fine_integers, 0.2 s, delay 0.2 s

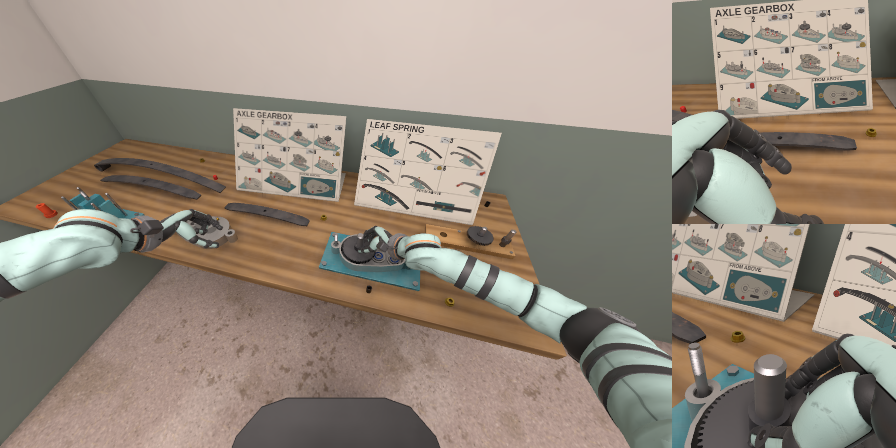R 541 -73 58, 9 67 -74, 100 -8 4, 13, tips 14 22 104, 13 57 105, 5 38 52. L 465 274 191, 12 -63 -77, -98 -18 0, 25, tips 13 -13 104, 13 -65 106, 5 -36 62. Base. Head 0 41. Camera 123 1 589, 69 0 -73, 0 -100 0
54059,-7260,5784,-18712,-17562,-7679,1304,1400,2189,10430,1316,5734,10507,547,3772,5242,46534,27378,19114,19987,-16674,7292,2485,1250,-1342,10443,1255,-6532,10566,538,-3642,6227,0,0,0,6,7223

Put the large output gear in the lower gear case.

54123,-7318,5883,-17909,-18179,-7360,1630,1438,1917,10461,1291,5992,10535,547,3775,5233,46505,27379,19124,19991,-16679,7291,2467,1253,-1354,10449,1258,-6535,10564,540,-3658,6188,-8,-19,-1,12,7223
